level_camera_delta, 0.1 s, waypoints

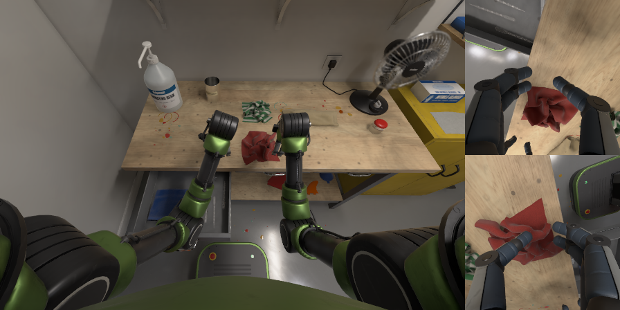R 192 631 429, -4 100 0, -22 -1 -98, 30, tips 0 -24 146, 12 23 147, -12 23 147. L -39 619 418, 3 100 1, -24 0 97, 30, tips 0 24 145, 12 -23 147, -12 -23 146. Base. Head 0 58. Camera 1635, 0 85 53, 100 0 0

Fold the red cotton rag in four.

R511538510499502495499t500500500i500500500m500500500 L574539508500498499499t500500500i500500500m500500500 B500500500 E498500
